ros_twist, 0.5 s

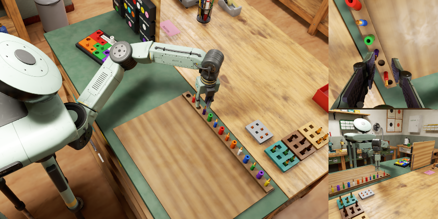R 751 -142 1011, -1 1 -100, -94 34 1, 32. Base. Camera 130 -726 2079, 35 48 -81, 84 -54 4

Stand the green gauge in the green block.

twist: {linear: {x: 0.028, y: -0.070, z: -0.030}, angular: {x: 0.00, y: 0.00, z: 0.01}}
gripper: {position: 0.032}
cmd_vel: {linear: {x: 0.000, y: 0.000}, angular: {z: 0.000}}
